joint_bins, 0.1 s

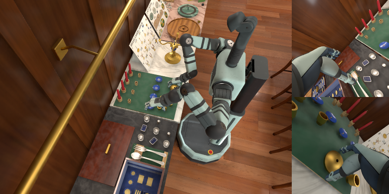R joints 110 -13 44 129 65 38 51, 368 -49 30, 0 0 -100, 100 -2 0, 81, tips 12 -10 103, 20 88 105, 6 89 105, -8 34 55. L joints 170 70 47 115 83 -11 -50, 424 370 354, 0 0 -100, -100 -1 0, 81, tips 13 10 103, 18 -89 104, 3 -89 105, -11 -90 102. Torso joints 717. Base. Camera 296 947 1344, 17 -53 -83, -96 -27 -2

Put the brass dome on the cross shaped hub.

127 127 127 127 128 129 128 255 128 128 128 128 128 128 128 128 128 128 128 128 128 128 128 128 128 128 128 255 128 128 128 128 128 128 128 128 128 128 128 128 128 128 128 128
